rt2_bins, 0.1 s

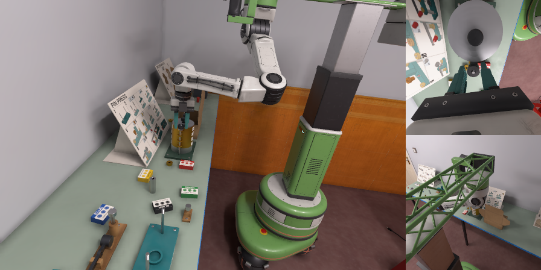R 602 263 164, 0 0 -100, -98 -22 0, 34. Base. Camera 468 1190 586, 3 -90 -44, -99 -9 10

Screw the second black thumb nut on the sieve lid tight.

0 128 128 128 128 127 168 255 128 128 128
